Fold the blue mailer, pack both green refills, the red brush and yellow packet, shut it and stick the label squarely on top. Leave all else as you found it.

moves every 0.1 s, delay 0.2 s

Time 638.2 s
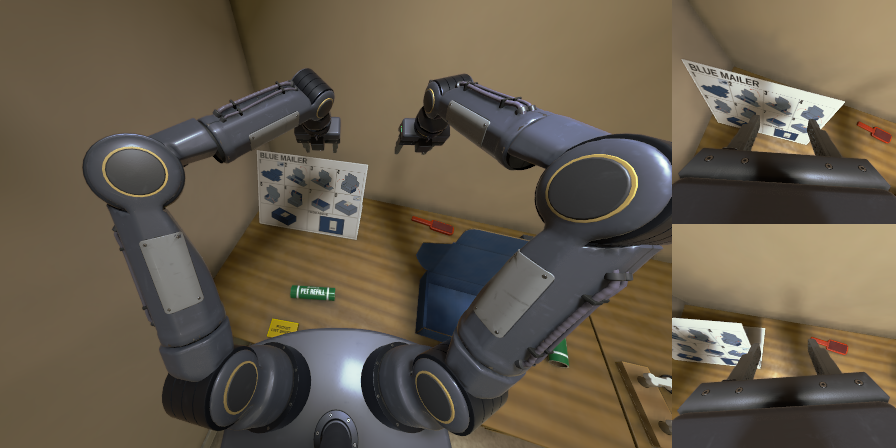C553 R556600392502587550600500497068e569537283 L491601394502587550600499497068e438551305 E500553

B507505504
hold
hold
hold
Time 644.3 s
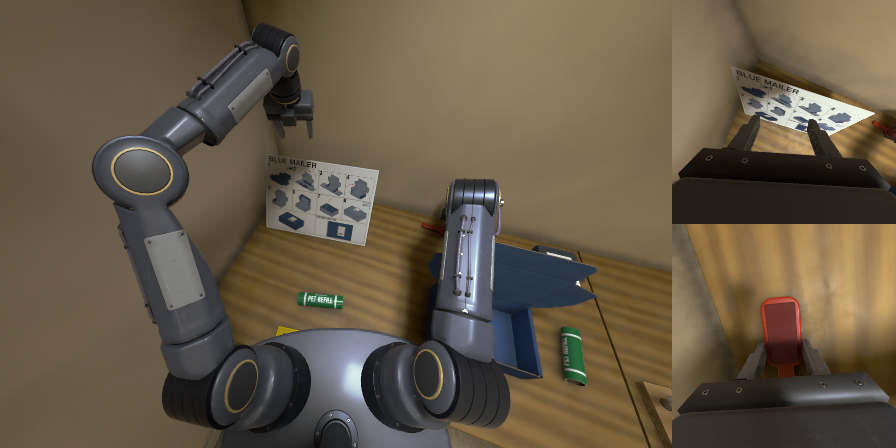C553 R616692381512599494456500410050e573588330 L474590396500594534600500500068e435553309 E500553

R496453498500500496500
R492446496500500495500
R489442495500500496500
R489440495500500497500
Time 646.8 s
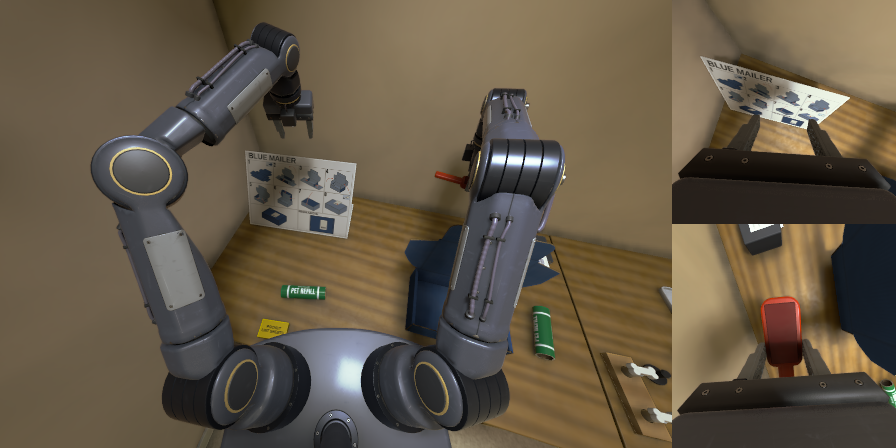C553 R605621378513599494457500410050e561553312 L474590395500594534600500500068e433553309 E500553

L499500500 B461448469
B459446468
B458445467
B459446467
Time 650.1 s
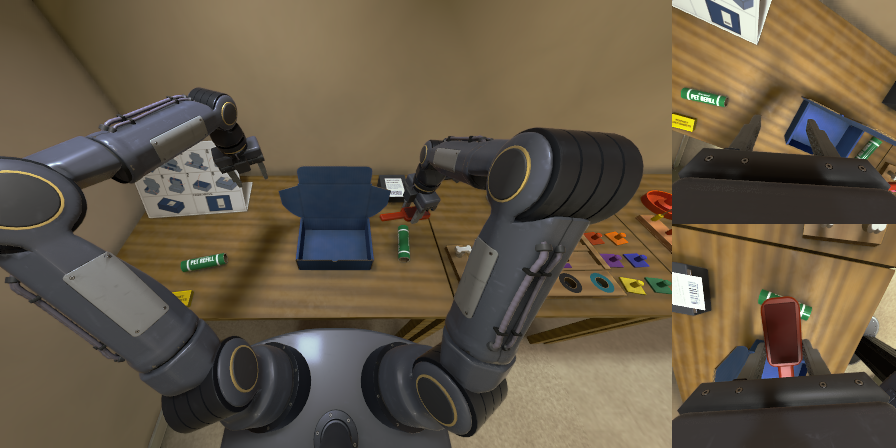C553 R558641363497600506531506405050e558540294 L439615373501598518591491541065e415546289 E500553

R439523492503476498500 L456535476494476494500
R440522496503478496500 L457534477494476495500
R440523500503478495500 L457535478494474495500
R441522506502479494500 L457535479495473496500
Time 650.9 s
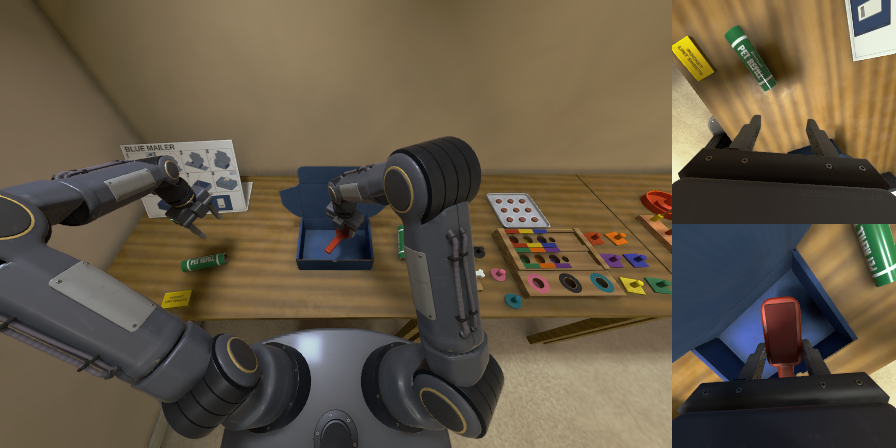C553 R507662363504599511584503446050e531549303 L400646353509599506534492594065e404550281 E500553

L462540483496470504500e487517511
L472536487497474505500
R502499500500500501500 L484530493498481504500
R502499500 L494517497499490503500
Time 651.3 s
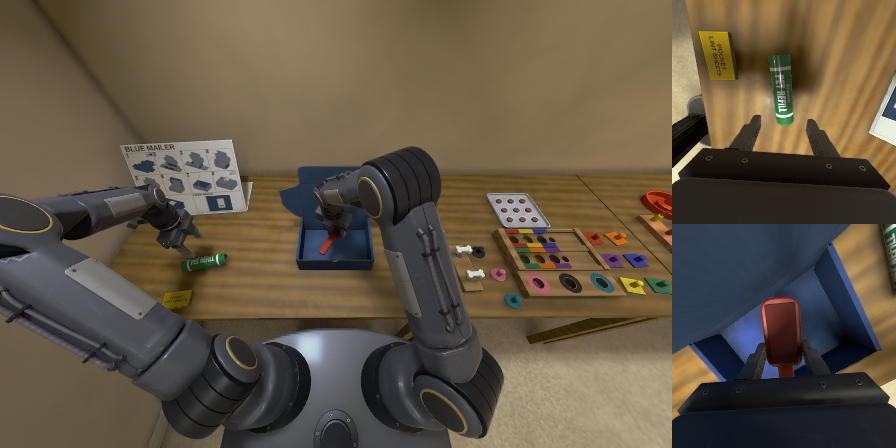C553 R502667366507599512588499453050e524555307 L383664346503600502490499599065e399556285 E500553

hold
hold
L501498499500500500500
hold
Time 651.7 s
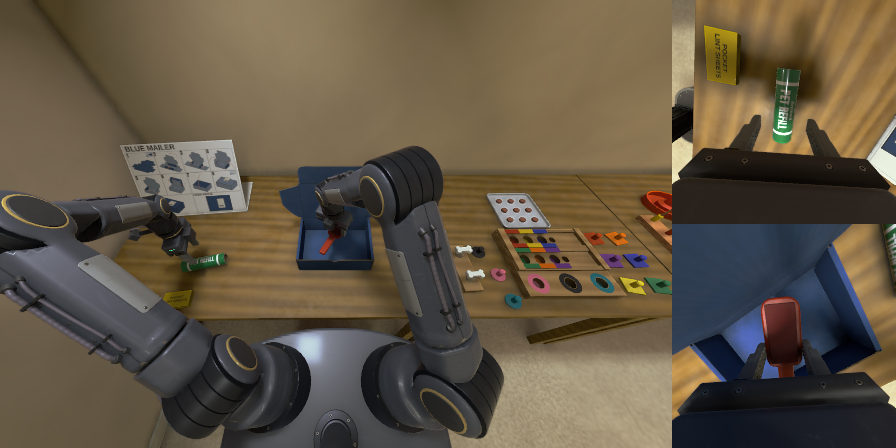C553 R502667366507599512588500453050e524555307 L380670345500600500477500597065e398559289 E500553

hold
hold
R502499499 L502499499
R503499499 L503499499
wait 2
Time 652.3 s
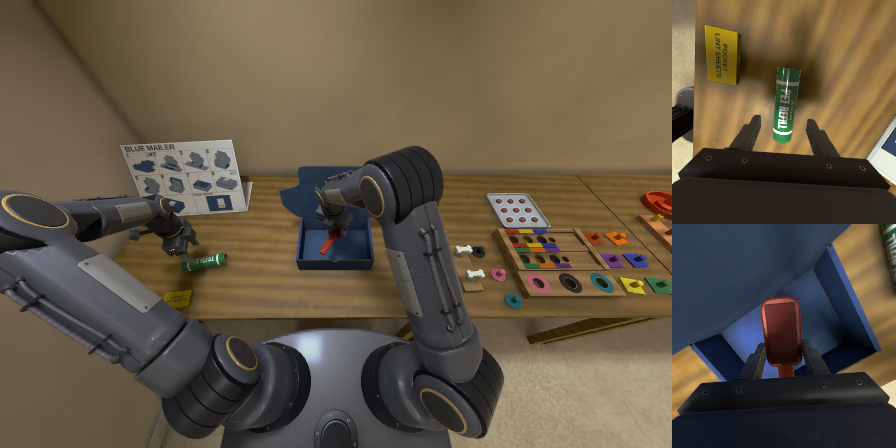C553 R502667366507599512588500453050e524555307 L380670345500600500476500597065e398559289 E500553

hold
R501511503
R501524507 L501498499
R501537507
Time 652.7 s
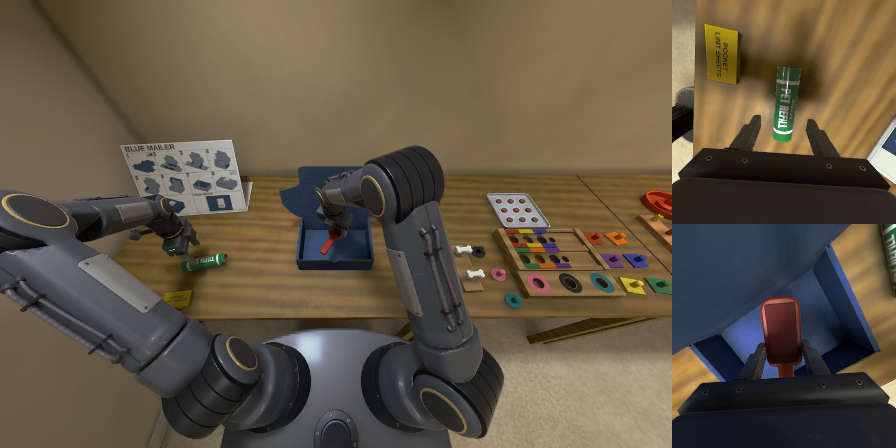C553 R502667366507599512588500453050e524555307 L381670345500600500477500597065e398559289 E500553

R500541503
R501538500
R501531500
R501519500
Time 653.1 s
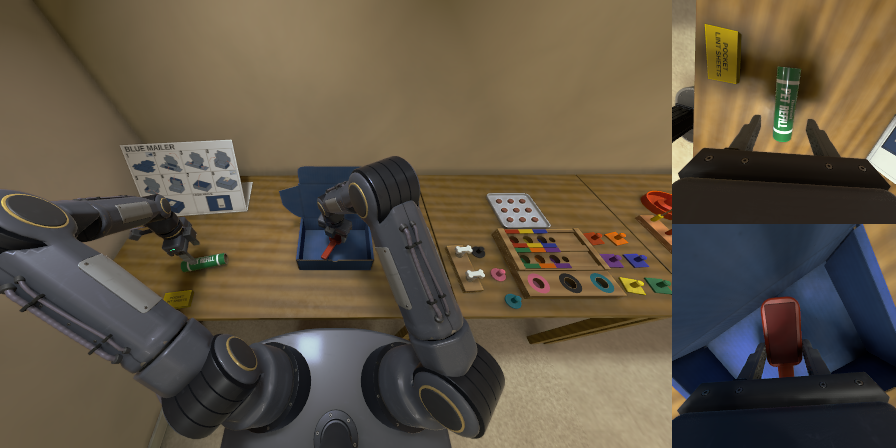C553 R503684369507599512588500453050e521564314 L381670345500600500477500597065e398559289 E500553

R500512500
R500505499
hold
hold
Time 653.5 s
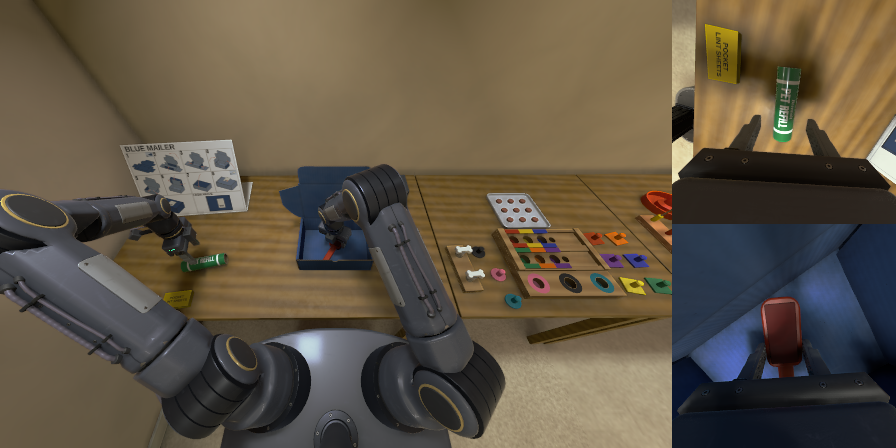C553 R503692369507599512588500453050e518571318 L381670345500600500477500597065e398559289 E500553

R501499500500499500517 L501518500500500500497
L500537501
R501499500 L500542501
R501496499 L500535500
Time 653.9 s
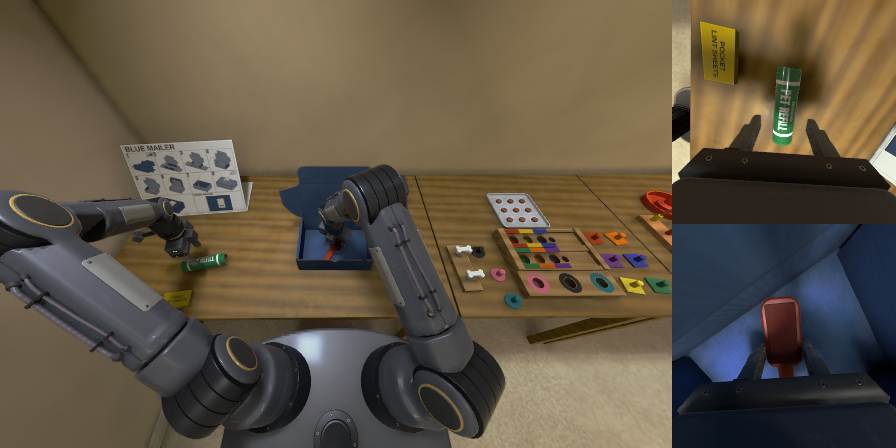C553 R502692369506599512588500453050e518571318 L381675345500600500476500597065e397560290 E500553

R501485498 L501526499501500501497
R501472497 L501518499
R501455495 L501508499500500500497
R501444493 L501502499
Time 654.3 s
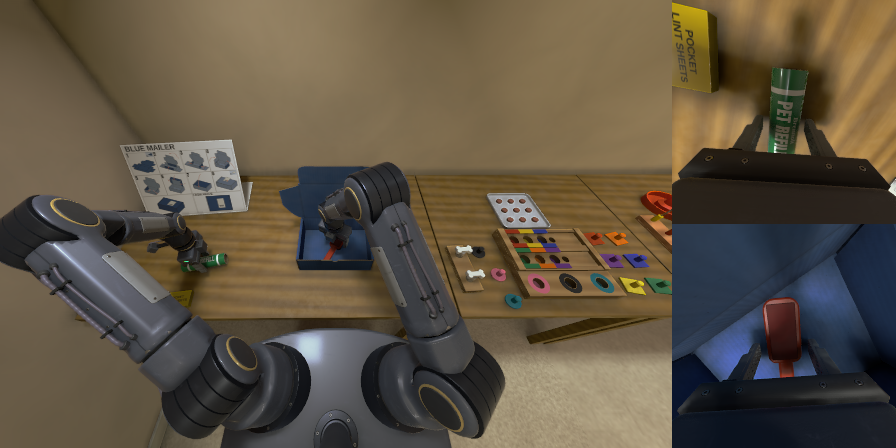C553 R503688369506599512589500454067e519570317 L380690345500600500476500597059e395570297 E500553

R500447493 L501499499500500500497
R501461494
R501479497 L501499500500500500497
hold
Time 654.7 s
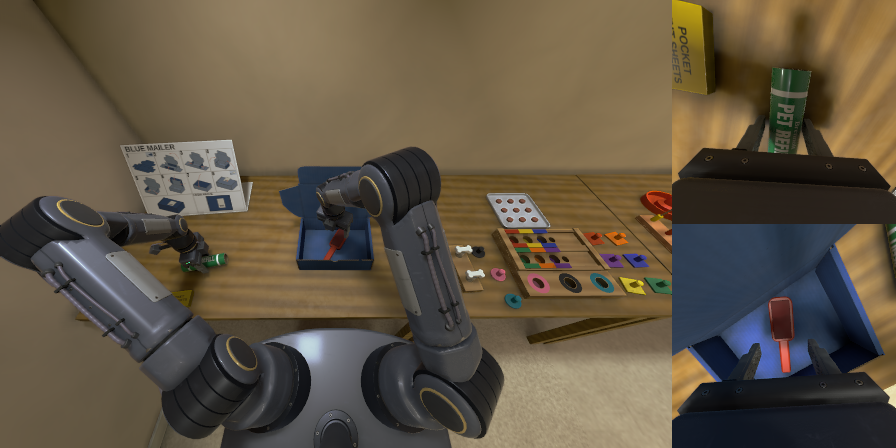C553 R502666367506599512589500454067e524556308 L380691346500600500476500597053e394571298 E500553

R501499499 L501499499500500500497
R501499499
L501498499500500500497
hold
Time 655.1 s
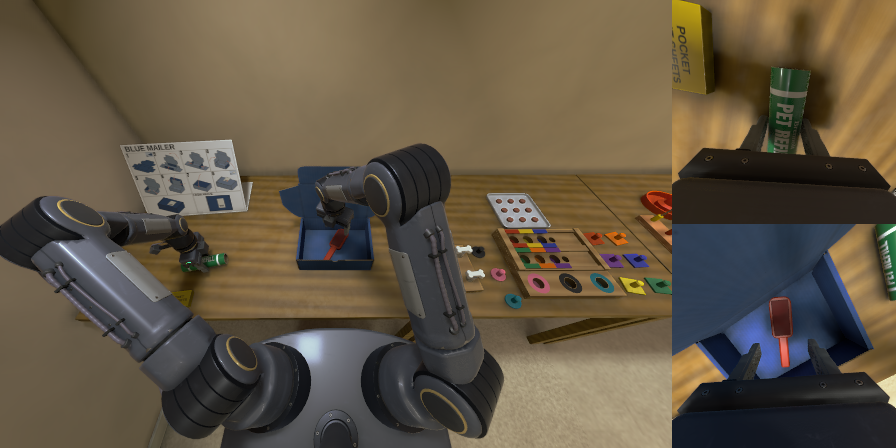C553 R503663366507599512589500454067e525553306 L381692346500600500477500597047e394572298 E500553

L501499499501500501497
R503499499 L501499499
R515499498499498499500 L501498499500500500497
R530499498497495499500
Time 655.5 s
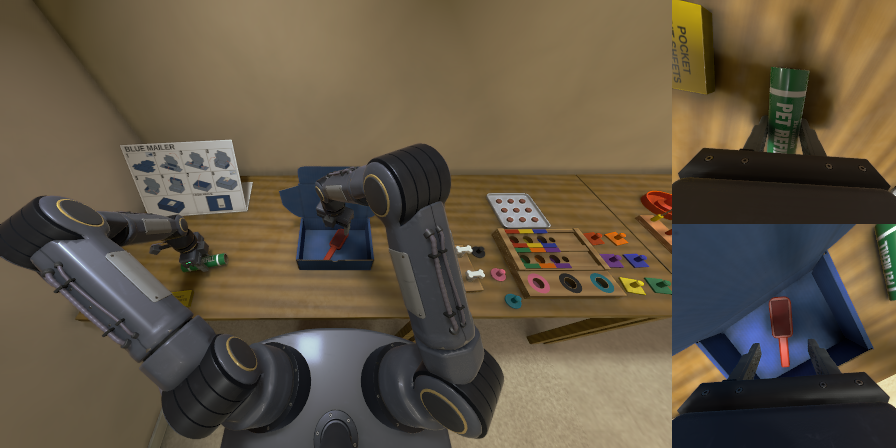C553 R503663366507599512589500454067e525553306 L381691346500600501477499597041e394571298 E500553

R546499497496492498500 L500498499500500500497
R558500495495490498500 L501497499
R563501494495490498500 L501490499e498497495
R562502495495491498500 L503482499502501500500
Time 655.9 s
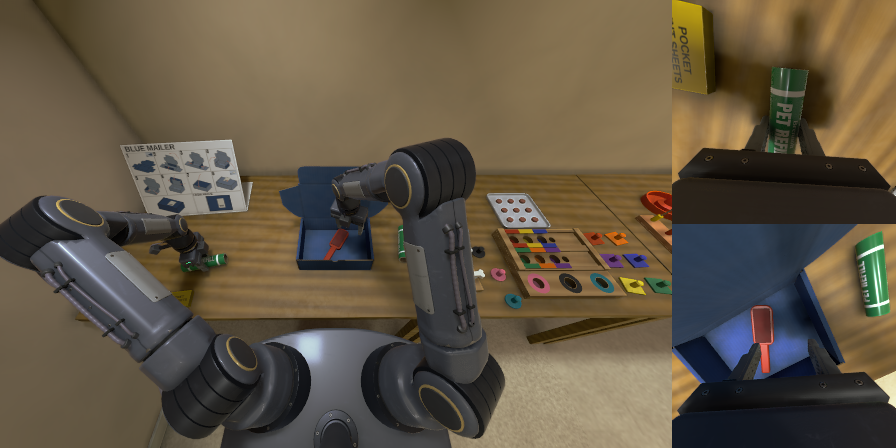C553 R517663365508599508592496462067e533552307 L381691345500600500477500597039e394571298 E500553

R562502496495491498500 L510473498509508500500
R562503499496492498500 L522468497517516500500
R561505504497493499500 L536471495523522501500
R557507508497494500500 L548479494525526503500
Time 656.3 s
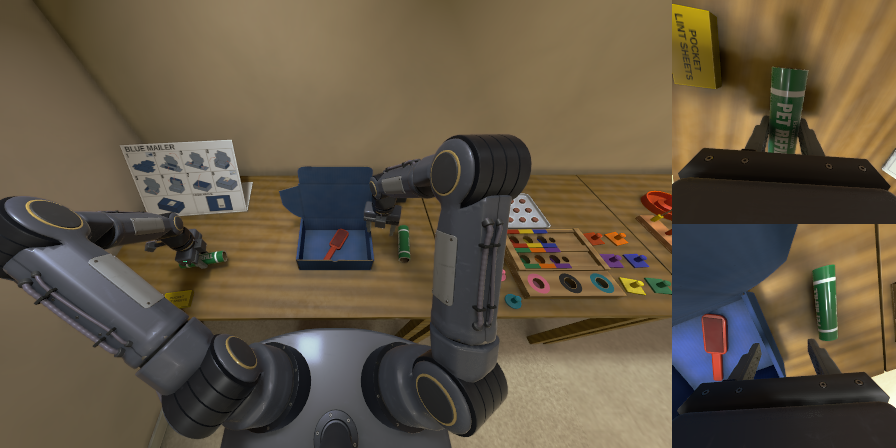C553 R544664364510599502597491476067e549550308 L384683345500600509485491598039e394566292 E500553

R546512509497495500500 L557482496525528506500
R530514508 L560482498522527508500
R515509505500499499500 L555484500517524509500
L548485502513520510500
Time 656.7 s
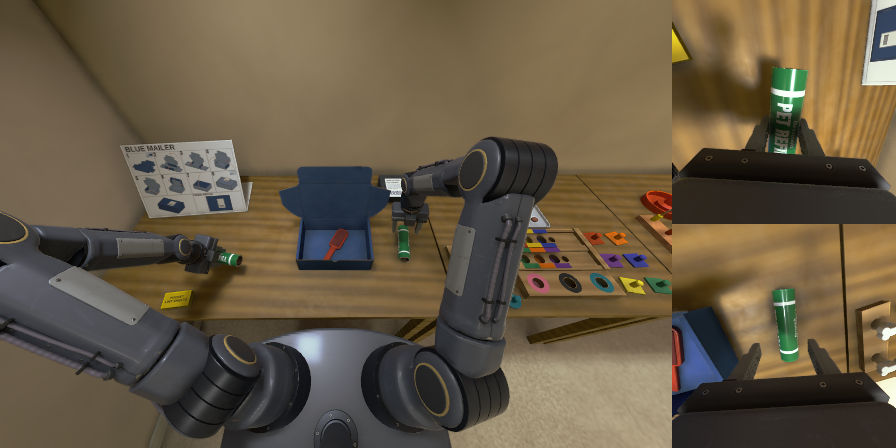C553 R566669368510599498598490484067e562554312 L404673344504590543524457587039e398554279 E500553

L545484504509518511500
R500499499500500500500 L546484505507518512500
L545485507504517513500
L545486508501517514500
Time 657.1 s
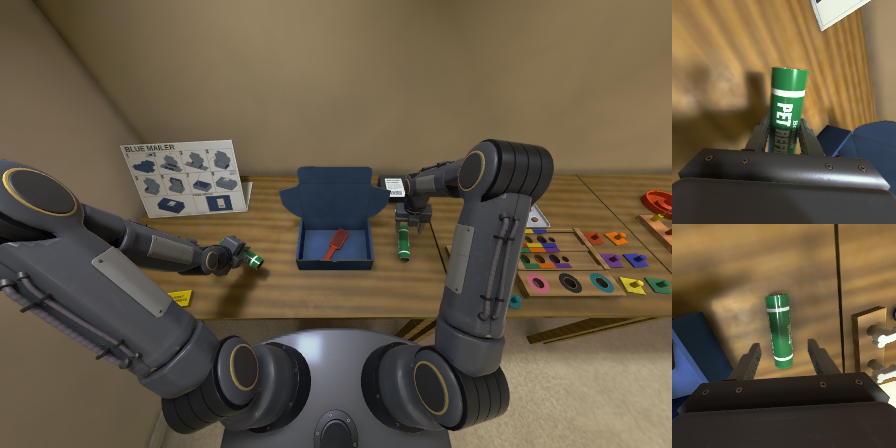C553 R568670368511599498598489485067e563556314 L425667345506582557556450566039e414545286 E500553

L544487509498517513500
L544488509495517513500
L546490512491518514500
L550492514488519514500
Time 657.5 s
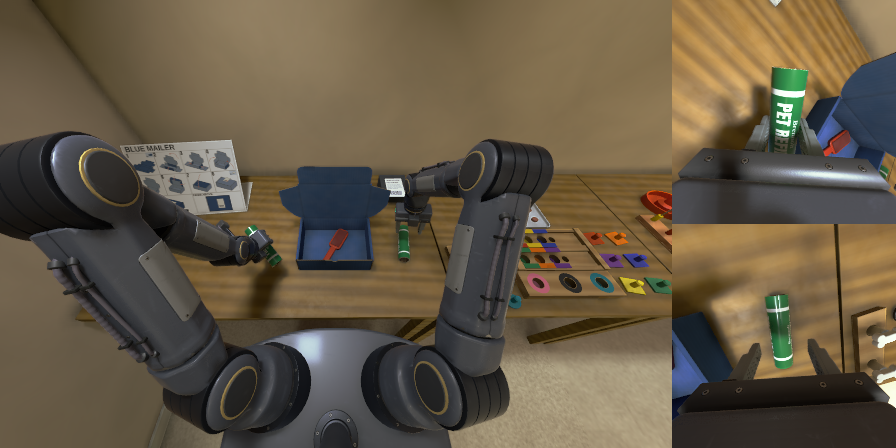C553 R568670368511599498598489485067e563556314 L444661348504583555579463549039e435539290 E500553

L550495515484520514500
L548499515481520513500
L545505515478520511500
L539511513476518509500
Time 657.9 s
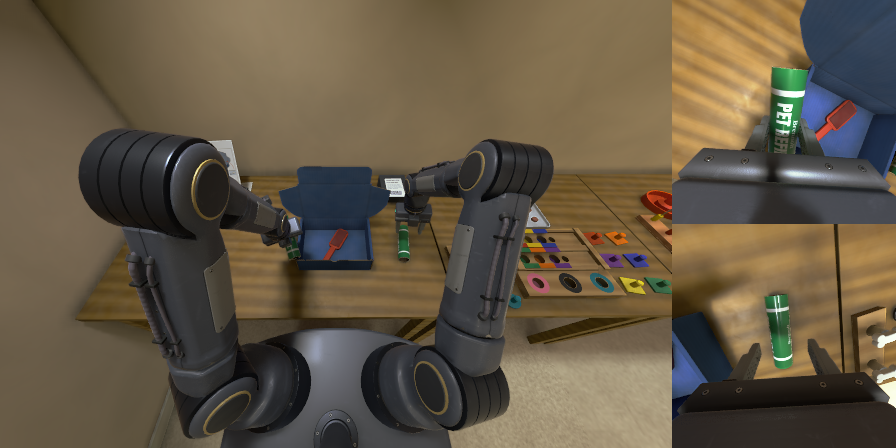C553 R568670368511599498598489485067e563556314 L465659355499593536595490528039e460538290 E500553

L527514511478515507500
L517514508483511504500
L507509504490506501500
L502503500497502500500
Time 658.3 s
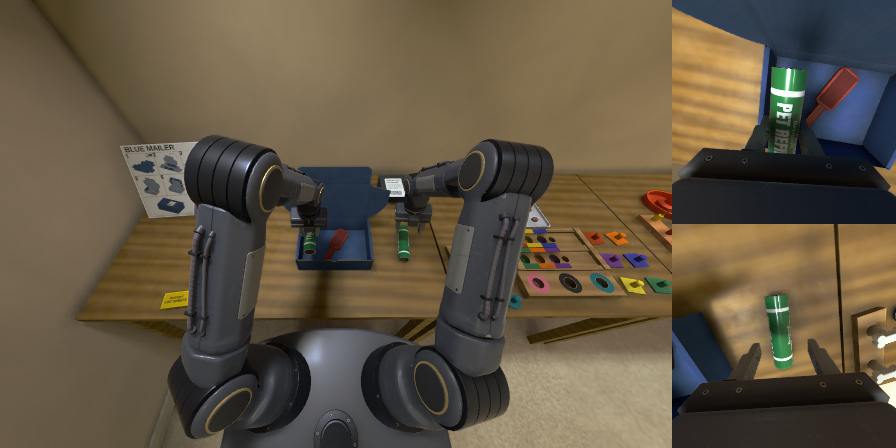C553 R568670368511599498598489485067e563556314 L479664361492600505600508504039e471548302 E500553

hold
L499499499
hold
hold
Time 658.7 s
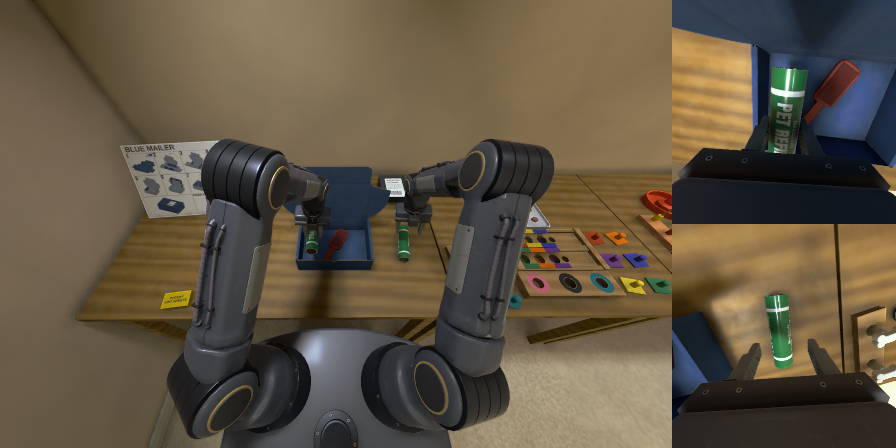C553 R568670368511599498598489485067e563556314 L481666361491600500600509500039e472552307 E500553

R498499499 L499499499
L498499500
hold
R499500499
L499500499
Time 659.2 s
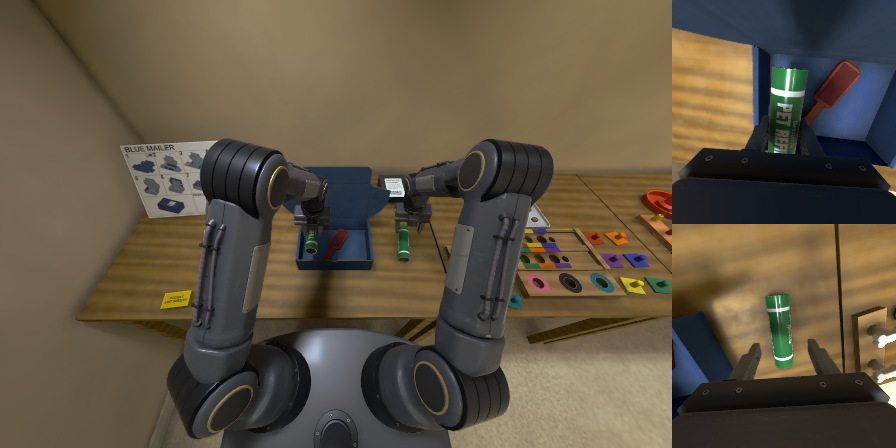C553 R568670368511599498598489485067e563556314 L480666362491600500600509500039e471552307 E500553

hold
L499504500
L500515503
L500527505
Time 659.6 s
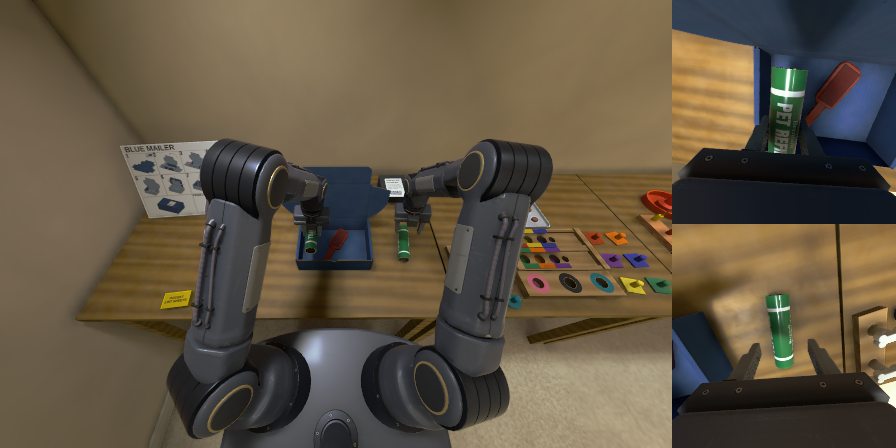C553 R568670368511599498598489485067e563556314 L480666362491600500600509500039e471552307 E500553

L499537504
L499540502
L500535501
L500526500
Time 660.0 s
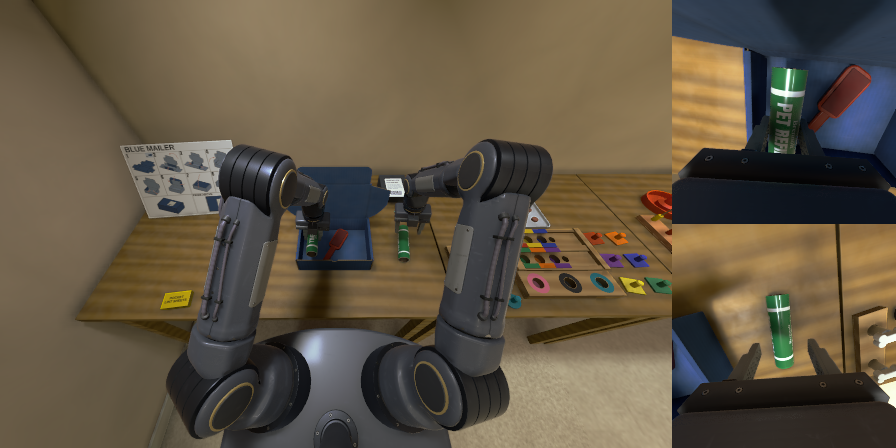C553 R568670368511599498598489485067e562556314 L480677364491600500600509500039e473559313 E500553

L500518500
L499509500
L499503500
hold
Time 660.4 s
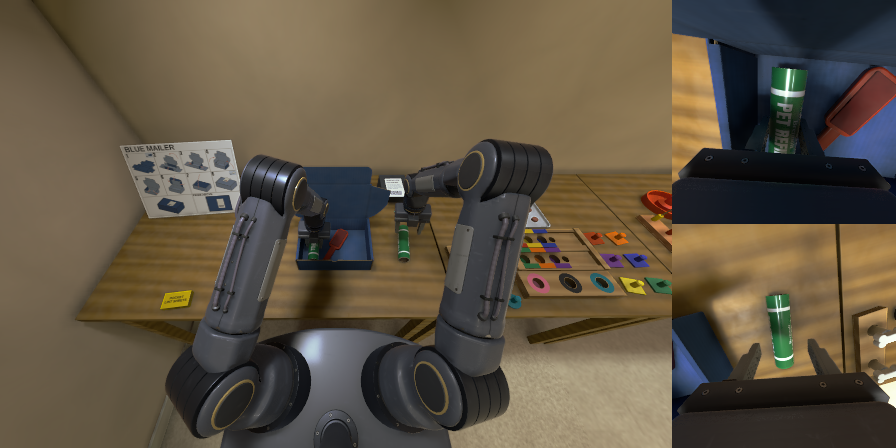C553 R568670368511599498598489485067e562556314 L480690364491600500600509500039e476567319 E500553

L500500499
hold
R499506499500500500497 L500500499500500500517
R499524497 L500499499
R500537496
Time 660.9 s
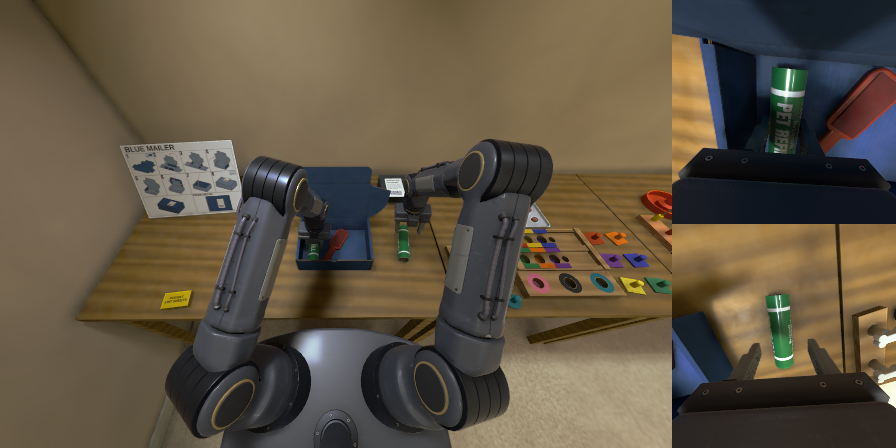C553 R568670368511599498598489485067e563556314 L480691364491600500600509500039e476568320 E500553

R501539496
R502532497501500500497 L499494499
R502524498 L499482498
R501515498500500500497 L499466497
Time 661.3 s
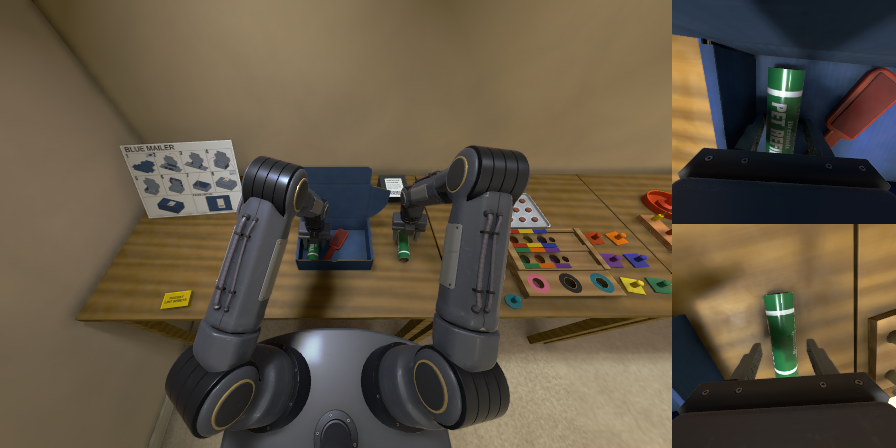C553 R568684367511599498598489485064e562563320 L480691364491600500600509500056e476568319 E500553

R500506499 L500449494
R499501499500500500497 L500443493
L500452493
R500499499500500500497 L499467495
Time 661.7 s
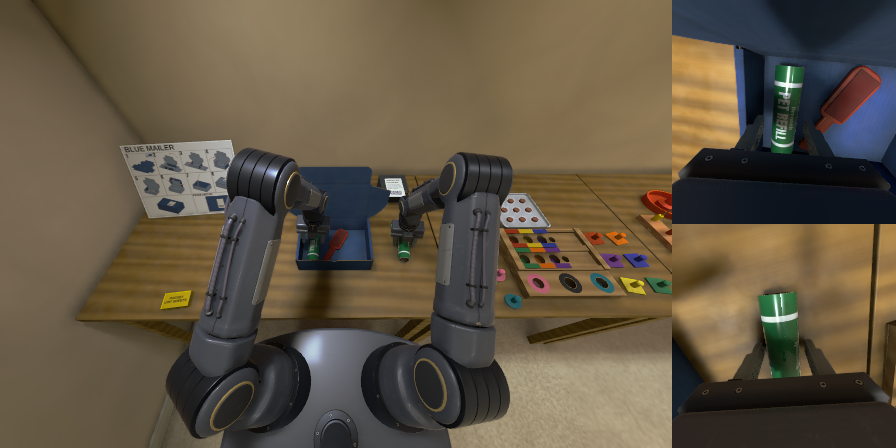C553 R568692367510599498598489485058e562568323 L480677363491600500600509500056e473559313 E500553

L499483498
R500499499500500500497
hold
R499499499501500500497
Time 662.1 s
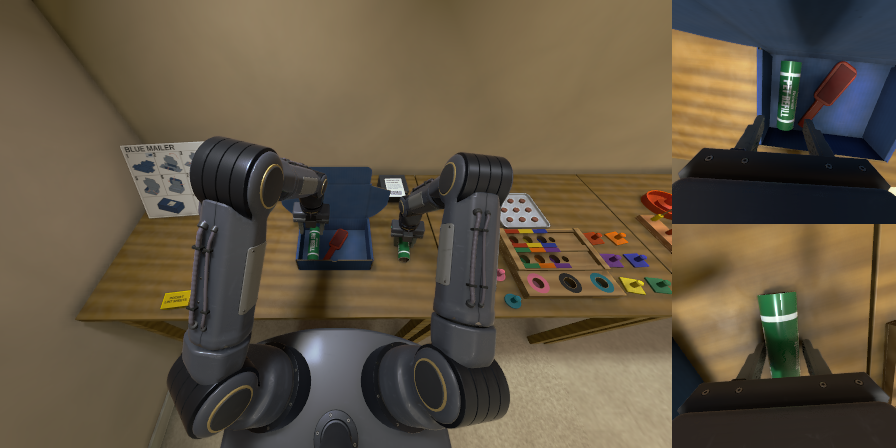C553 R568691367510599498598489485052e562568324 L480662362491600500600509500056e470550305 E500553

hold
R500499499500500500497
hold
R500500500500500500497
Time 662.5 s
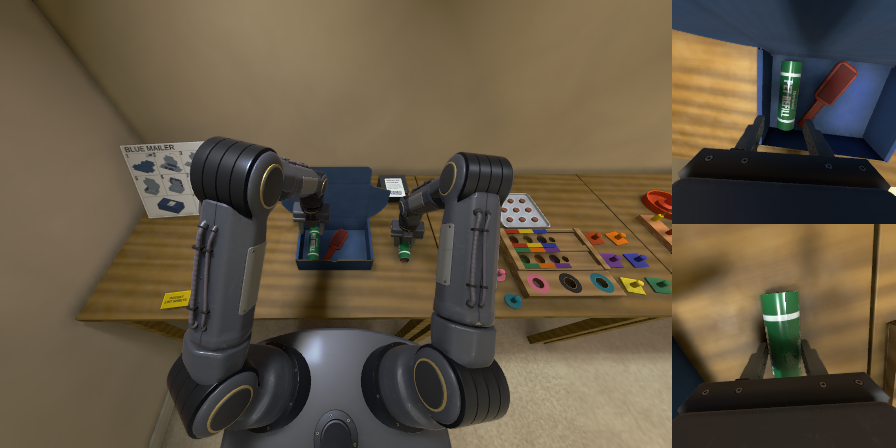C553 R568691367510599499598490485046e562568323 L480662362491600500600509500056e470550306 E500553

hold
R499499499500500500497
L500500498
hold
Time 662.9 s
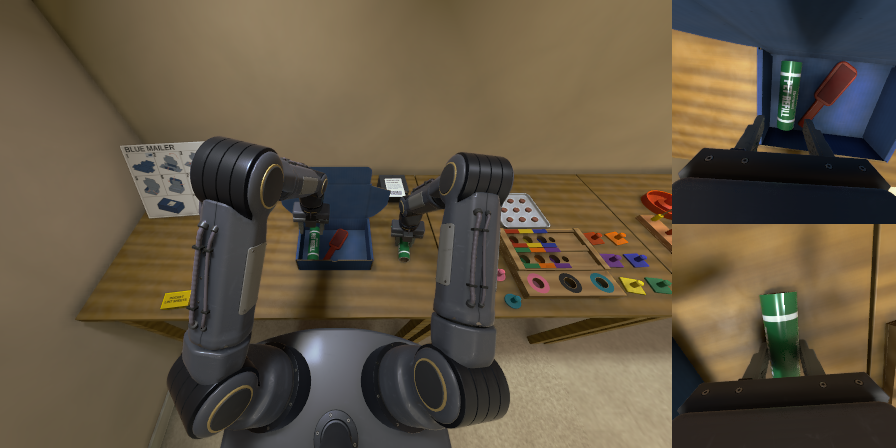C553 R568691367510599498598490485041e562568324 L480662362491600500600509500056e470550306 E500553

R500499499500499500497
L500499499
hold
L499499499500500500523
